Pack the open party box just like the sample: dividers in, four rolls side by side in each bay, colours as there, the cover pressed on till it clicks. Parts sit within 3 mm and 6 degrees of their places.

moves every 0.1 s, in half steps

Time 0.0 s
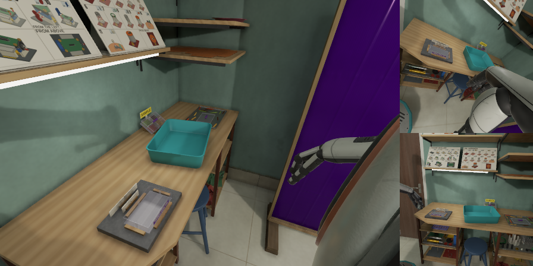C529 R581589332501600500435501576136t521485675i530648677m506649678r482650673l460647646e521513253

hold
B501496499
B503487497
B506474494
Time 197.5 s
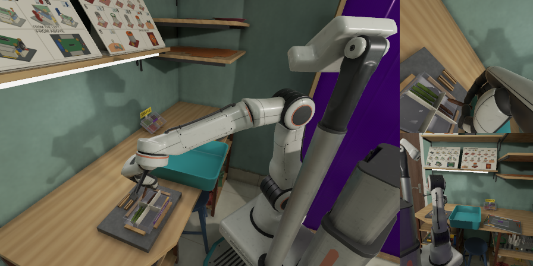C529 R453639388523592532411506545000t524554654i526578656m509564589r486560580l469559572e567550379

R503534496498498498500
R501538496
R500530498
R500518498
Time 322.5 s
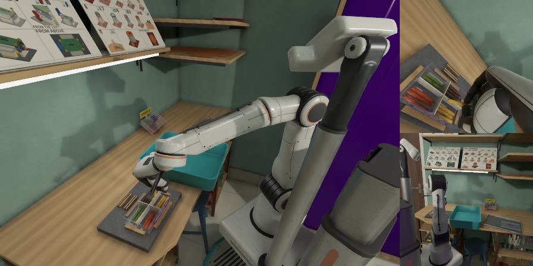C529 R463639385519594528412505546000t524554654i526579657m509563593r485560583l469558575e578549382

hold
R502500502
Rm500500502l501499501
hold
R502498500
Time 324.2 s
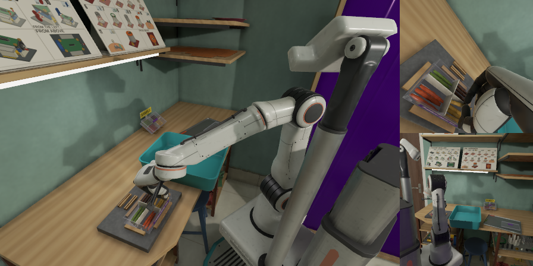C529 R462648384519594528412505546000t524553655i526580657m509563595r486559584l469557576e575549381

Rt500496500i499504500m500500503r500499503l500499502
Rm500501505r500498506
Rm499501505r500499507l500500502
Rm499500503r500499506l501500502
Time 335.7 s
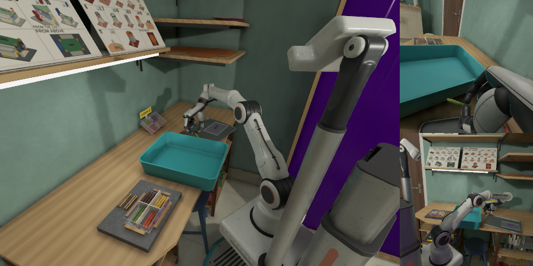C529 R497643502512593465409496459000t524554654i526578657m509563589r485560580l469559573e556582447

R436430420500496500500
R438440412500496500500
R440452402498498500500
R441460395
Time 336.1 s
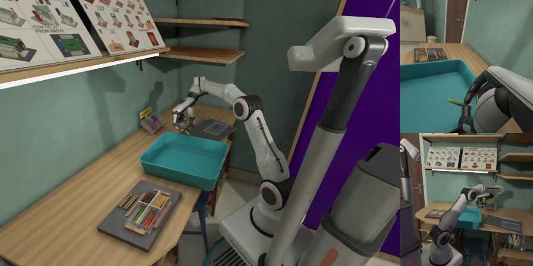C529 R482630483514593465410497456000t524554654i526578657m509563589r485560580l469559573e553572434

R446472389
R453482387502500502500
R462492393507508504500
R468498396513518507500
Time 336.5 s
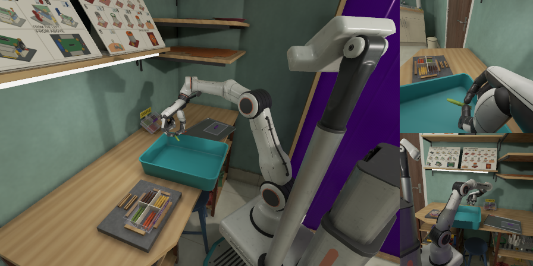C529 R471626459514594467409498458000t524554654i526578657m509563589r485560580l469559573e555561418

R472502397519526508500
R475504397523528509500
R476504395527530507500
R477506398529532506500
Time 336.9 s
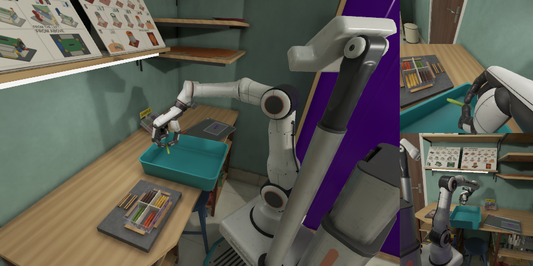C529 R464628437505598481403501476000t524554654i526578657m509563589r485560580l469559573e569551395

R479508400529532506500
R484506415526526503500
R487504434520522502500
R488504447516518501500
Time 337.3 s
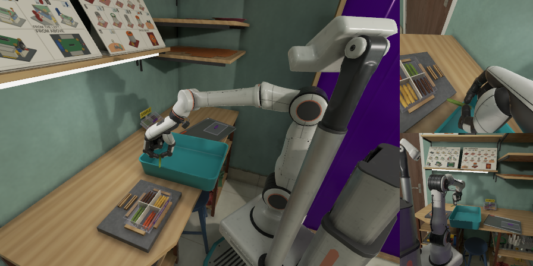C529 R459629420502600499400502497000t524554654i526578657m509563589r485560580l469559573e583549383

R489504445516516501500
R487504442516516499500
R485504442516518499500
R485504444515518497500
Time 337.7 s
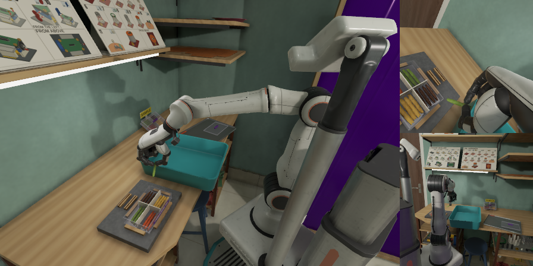C529 R456631408504599511401503511000t524554654i526578657m509563589r485560580l469559573e587549382

R485504440515518497500
R479506431517520495500
R475508420522524494500
R470508413522524492500
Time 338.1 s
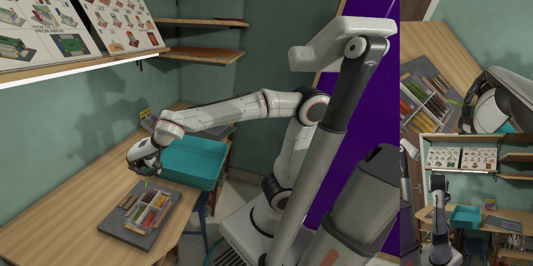C529 R452632393510597523404504527000t524554654i526578657m509563589r485560580l469559573e580549383

R467508410520524490500
R468512414518522489500
R474518427512514492500
R482520447507508495500
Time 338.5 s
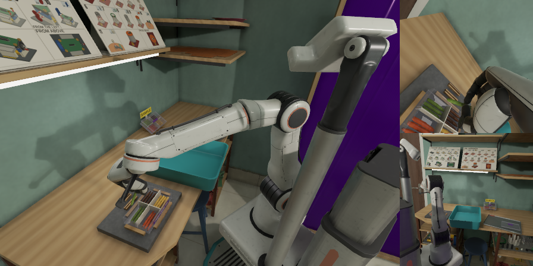C529 R445634375520592533409504542000t524554654i526578657m509563589r485560580l469559573e561552376

R488522469t502506498m500501500r500501499
R493520484
R499510496
hold
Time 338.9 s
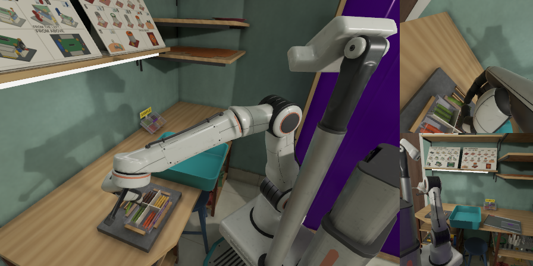C529 R443638370522592534410505544000t525554655i527578657m509564589r486561580l469559573e556554373

hold
hold
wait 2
R501498504
hold
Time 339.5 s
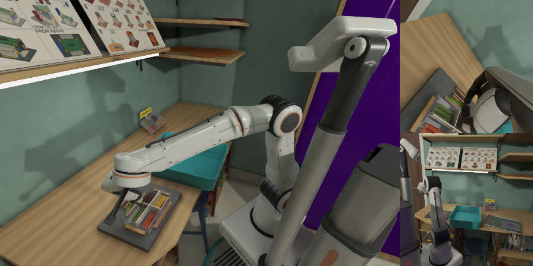C529 R443638370521592534410505544000t525554655i527578657m509564589r486561580l469559573e556554373

hold
hold
R502502498509500496500
R500504498518500491500
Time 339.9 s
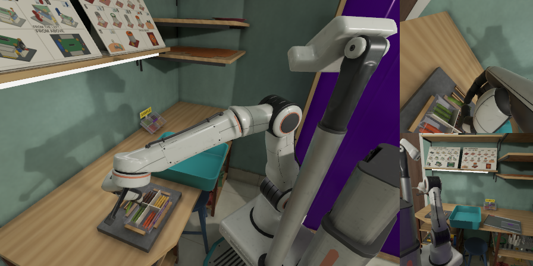C529 R443638371523591536410505544000t525554655i527578657m509564589r486561580l469559572e555554373

R498504498522498490500
R500506498520498490500
R501518496513498494500
R499530496
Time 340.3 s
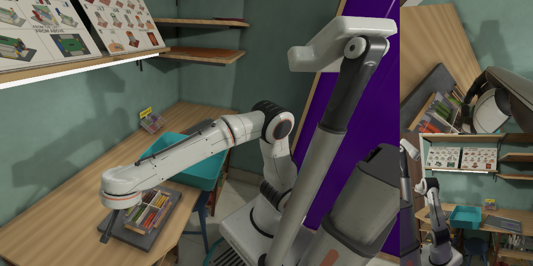C529 R443640370527583548410505543000t525554655i527578657m509564589r486561580l469559572e549557369

R500534498
R500528498
R500518498
R500508498t501505497i501496498
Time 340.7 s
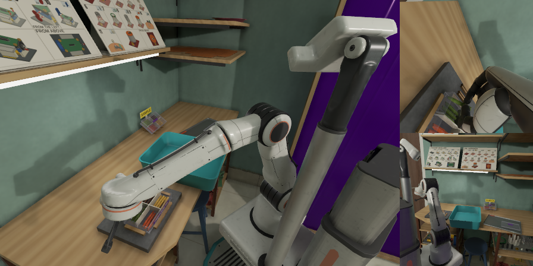C529 R443646370528583549410505543000t525554655i527578657m509564589r486561580l469559572e547558367

R502502500t500502499i500499499
Rt500499500i500501500
Rt500498500i500502500
Rt500497500i500502500
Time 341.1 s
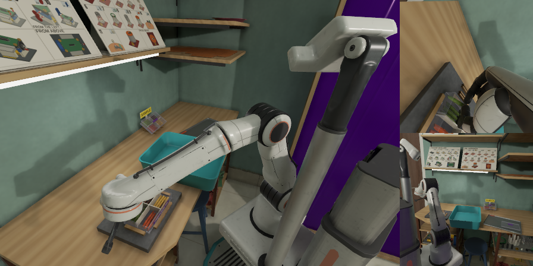C529 R443647369527583548410504543000t525553655i527579657m509564589r486561580l469559572e547558367

Rt500496500i499505500m500498506r500500504l501498503
Rm500499508r500499506l501496505
Rt499499500m500500508r500495507l501498507
Rm500500508r500498507l500499504
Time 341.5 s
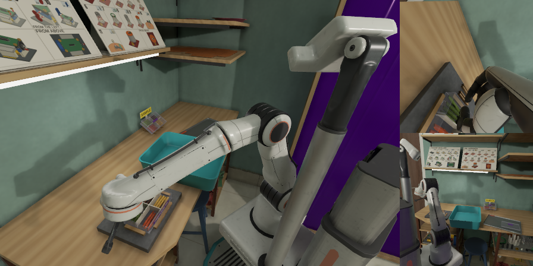C529 R443647369527583548410504543003t525549655i526584657m509563597r486558586l469556578e547558367

Rm500499507r500501505l500500503
Rr500501505l501500502
Rm499500503l501500502
Rl501500502
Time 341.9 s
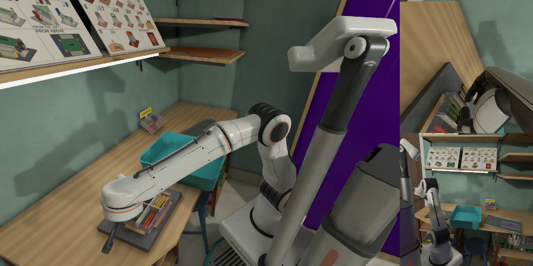C529 R443647369527583548410504543002t524549655i526584657m509562605r486558593l470556582e547558367

R502496500r500499502l500500503
R502486502m500500501r500499501
R502472509
R506456522498502502500
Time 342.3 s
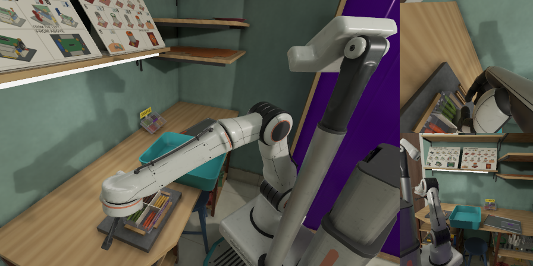C529 R443643371527583548410504543002t524549655i526584657m509562605r486557594l469556584e548557368

R509446536
R515440560495502503500
R522444584493502505500
R528450607492502509500
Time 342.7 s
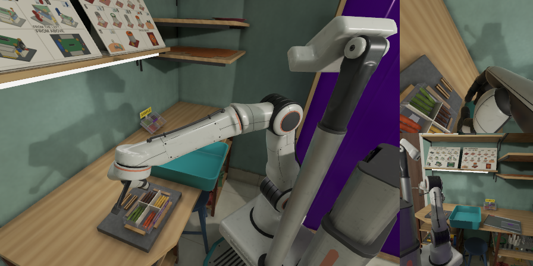C529 R446631385525586544411504545002t524550655i526584657m509562605r486557594l469556584e557553374

R529458620490502510500
R531472622490504510500
R532482627489504512500
R532492627489504512500
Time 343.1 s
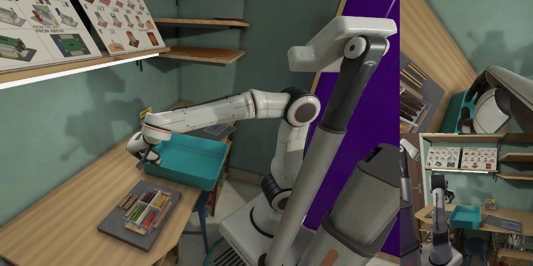C529 R453626412519591536411501546002t524550655i526584657m509562605r486557594l469556584e573550382

R533498631491504513500
R534502629491504515500
R534504627489504514500
R534506629489504514500
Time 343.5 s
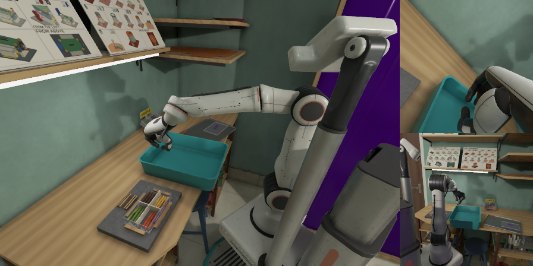C529 R459627440512596527413497549002t524550655i526584657m509562605r486557594l469556584e581549383

R533508631491504515500
R533508631491504516500
R534508629491504516500
R535508631491506515500
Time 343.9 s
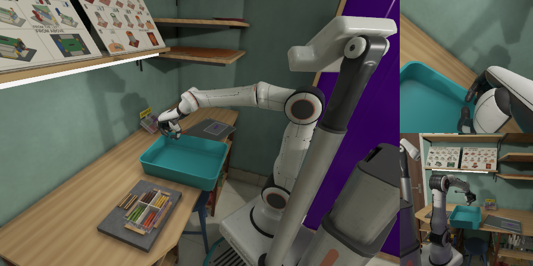C529 R466629468502598518415492552002t524550655i526584657m509562605r486557594l469556584e580549385

R532510629491506515500
R532512629491504515500
R534516629493504515500
R532522627493504515500
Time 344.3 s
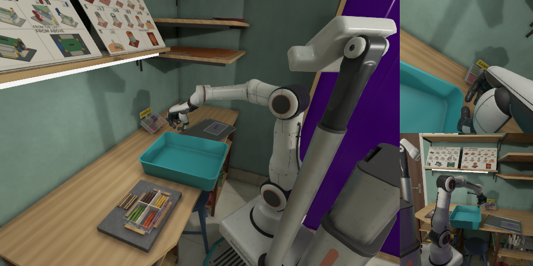C529 R473632496492599510417488555002t524550655i526584657m509562605r486557594l469556584e573550395

R532528627493504513500
R530538624493504513500
R528544616493504513500
R526550603494504511500
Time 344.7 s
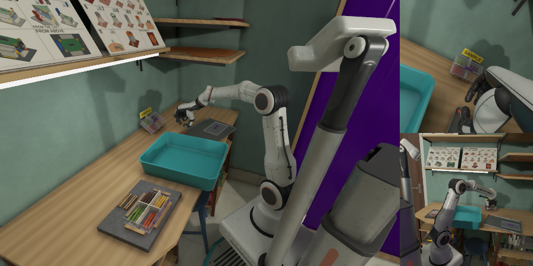C529 R479640522484599504420485558002t524550655i526584657m509562605r486557594l469556584e566556413

R523552592496504509500
R515552568499502506500
R511550547499502504500
R504542523
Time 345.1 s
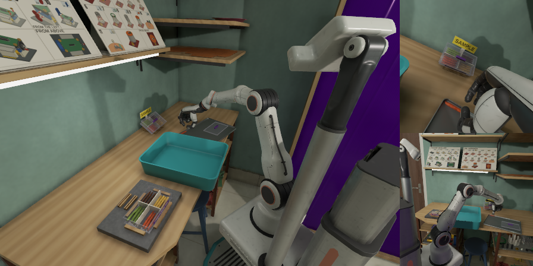C529 R483651536481598501421484559002t524550655i526584657m509562605r486557594l469556584e563563428

R502532511502500502500
R500516502502500502500
hold
hold
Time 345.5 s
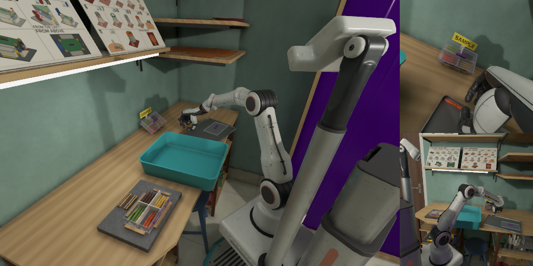C529 R483655537480598501421483559002t524550655i526584657m509562605r486557594l469556584e563565430

hold
hold
hold
R499498496
hold
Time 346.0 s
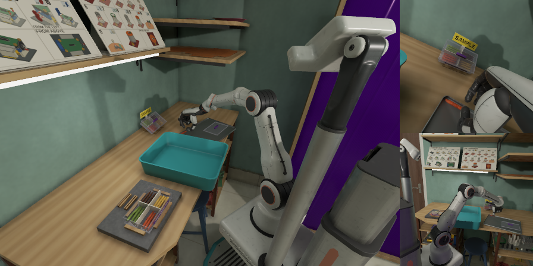C529 R482655536480598502421483559002t524550655i526584657m509562605r486557594l469556584e563565430

hold
hold
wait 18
R496506489
R491516484
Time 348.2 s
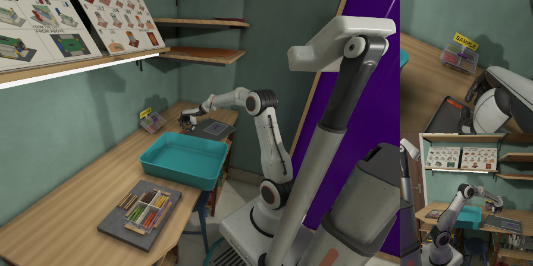C529 R481656535480598501421483559002t524550655i526584657m509562605r486557594l469556584e563565429

R493520486
R497520495
R500518498
R502518498
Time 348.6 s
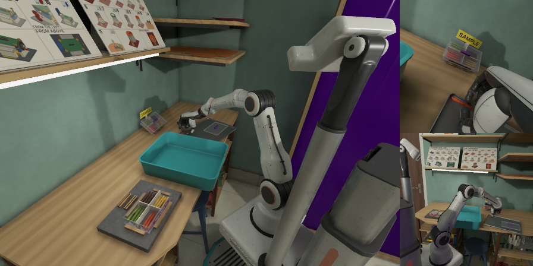C529 R481661534480598501421483559002t524550655i526584657m509562605r486557594l469556584e562565430

R505512497502500500500
R507506495
R509506494
R510508492
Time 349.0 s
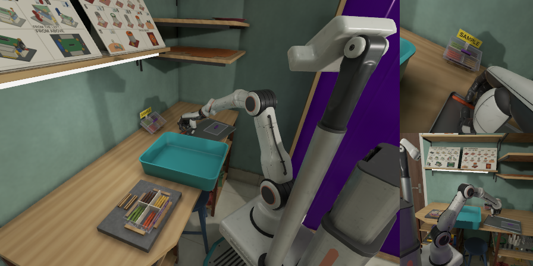C529 R482661533479598503421482559002t524550655i526584655m509562606r486557594l469556584e562565429

R514508489i499499501
R517506487i499500502
R517508487
R514506489
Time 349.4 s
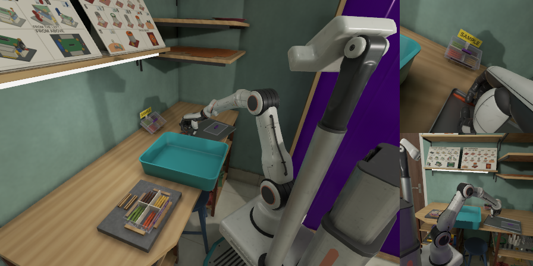C529 R484661531479598503422482559001t524550655i526583656m509562605r486557594l469556584e564563427

R507498495
R502490500496502499500i499501502
R500486502489512502500i499501501
R502486500483522505500
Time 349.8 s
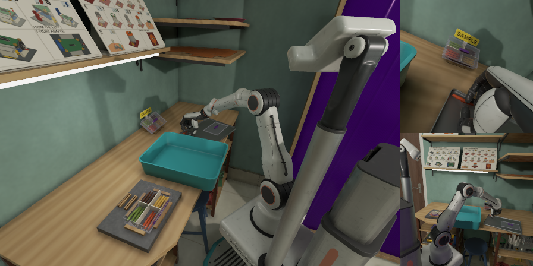C529 R485660531478598499426484565002t524550655i525585658m509562605r486557594l469556584e564563427

R504486501480526506500i500500499
R504488501480528506500i501499499
R504488501480528506500
R502488500481528504500
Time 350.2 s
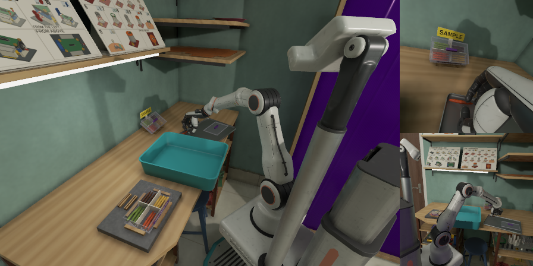C529 R485657531471595488442492581002t524549655i526584657m509562606r486557594l469556584e564562426

R504488503481528504500i499500500
R504490501483524505500
R502492500489514504500
hold
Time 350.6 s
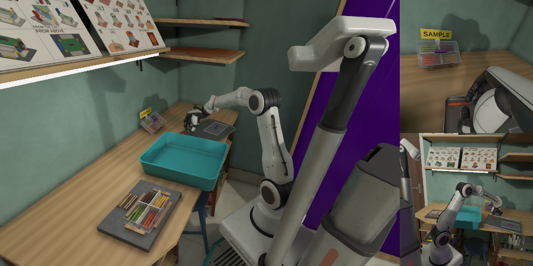C529 R485656531466592483455500589002t524549655i525584657m509562606r486557594l469556584e564562426

R500498498
Ri501500500
R500498498502498498500
R496494501511486494500
R491490506520472490500i499500499
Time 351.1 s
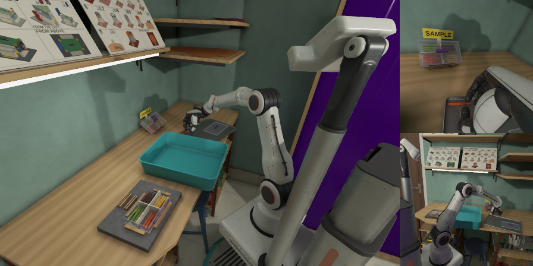C529 R485655531469594485451498587002t524549655i526584657m509562606r486557594l469556584e564562426

R489492506524464491500
R489496504526462491500
R489500506528462493500
R491504506527464497500
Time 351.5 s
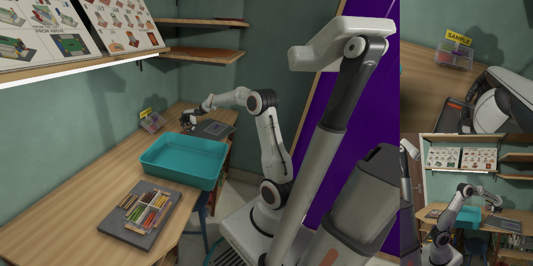C529 R482655534479598497428487568002t524549655i525584656m509562606r486557594l469556584e563564428

R495504503516478499500
hold
hold
Ri501500500
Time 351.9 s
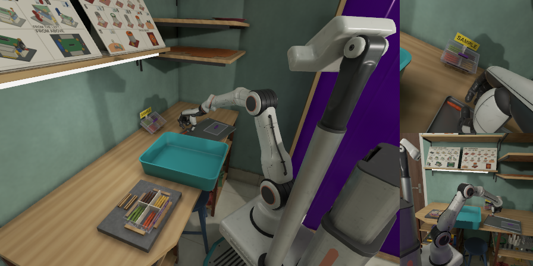C529 R482656534480598502421483559002t524549655i525584656m509562606r486557594l469556584e563564428

R500500498m499500500
R496506489
R494514480
R495518483i499500500m501500500
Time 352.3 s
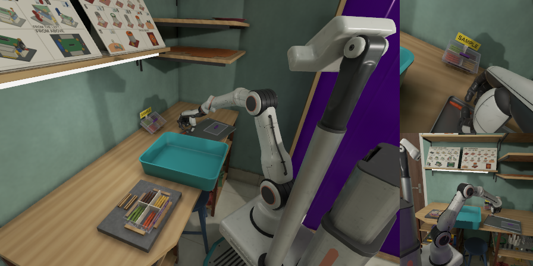C529 R481657532480598502422483560002t524549655i526584656m508562606r486557594l469556584e562564428

R499520494
R500518498
R502518498
R505510495
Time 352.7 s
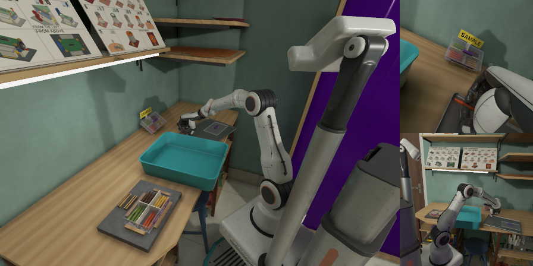C529 R480662532480598502422483560002t524549655i526584656m509562606r486557594l469556584e562564428

R509504494
R514502491
R519502487t500499500
R522500484
